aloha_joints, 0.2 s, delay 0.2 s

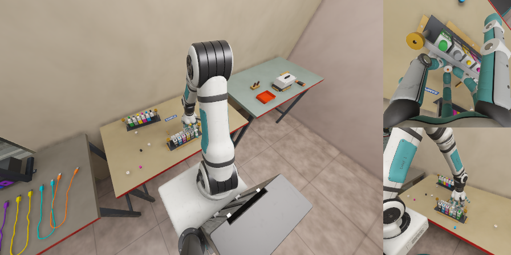R joints 18 27 123 0 30 -89, 470 -130 104, 0 0 -100, 32 95 0, 22, tips 0 -16 145, 96 -31 142, 12 17 144, -12 16 145, -98 -32 141. Torso joints 785. Base. Camera 4 147 861, 49 -31 -82, -53 -85 0
[0.307, 0.474, 2.149, -0.004, 0.521, -1.548, 0.14, 0.000, -0.016, 0.145, 0.096, -0.031, 0.142, 0.012, 0.017, 0.144, -0.012, 0.016, 0.145, -0.098, -0.032, 0.141, 0.785, 0.000, 0.000, 0.000]

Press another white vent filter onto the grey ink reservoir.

[0.308, 0.439, 2.147, -0.006, 0.557, -1.560, 0.28, 0.000, -0.034, 0.147, 0.112, -0.036, 0.130, 0.018, 0.025, 0.147, -0.016, 0.023, 0.147, -0.108, -0.035, 0.133, 0.785, 0.000, 0.000, 0.000]
